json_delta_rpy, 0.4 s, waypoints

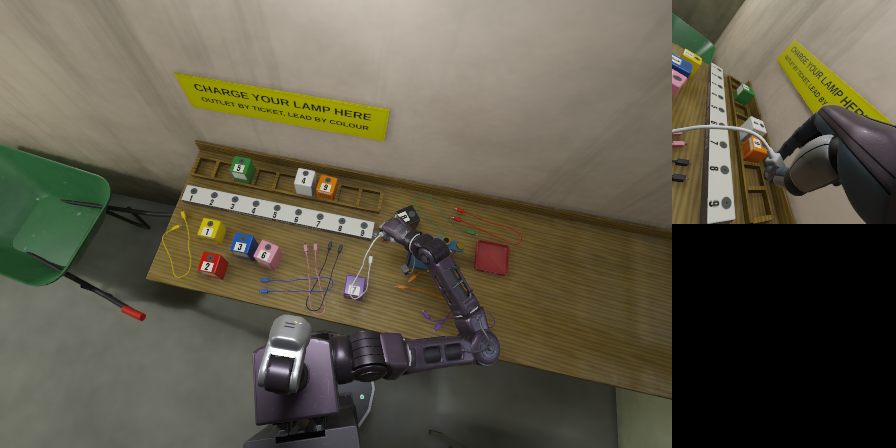R 421 -287 310, 31 19 -93, 75 56 36, 3, tips 16 28 104, 13 50 106, 6 38 53, -9 36 47, -18 35 43. Base. Camera 39 -103 1387, 37 -4 -93, -13 -99 -1

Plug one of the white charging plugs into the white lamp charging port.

{"arm": {"position": {"x": -15.1, "y": -38.4, "z": 0.0}, "rotation": {"roll": 8.8, "pitch": 2.1, "yaw": -15.4}, "grip": 0.01, "thumb": {"thumb_x": -0.5, "thumb_y": 10.0, "thumb_z": -3.0}, "index": {"index_x": 1.4, "index_y": -10.0, "index_z": -3.1}, "middle": {"middle_x": 0.0, "middle_y": -0.5, "middle_z": 0.3}, "ring": {"ring_x": -0.1, "ring_y": 0.3, "ring_z": -0.2}, "little": {"little_x": 0.6, "little_y": -0.7, "little_z": -0.3}}, "base": {"forward": -0.3, "left": 0.2, "turn_left": 0.0}}
